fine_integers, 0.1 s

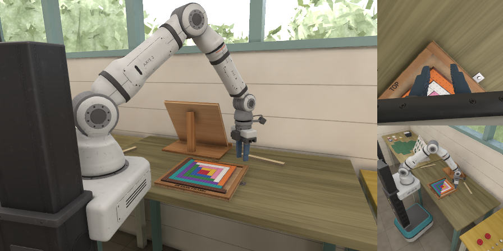R 451 -397 69, 0 0 -100, -79 -61 0, 34. Base. Camera -539 -412 440, 94 23 -24, 23 -97 -2
45114,-39736,6907,-28144,13897,23,3450,0,0,0

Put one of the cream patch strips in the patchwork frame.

47387,-41099,7354,-26915,16184,-25,3450,15,-1,1
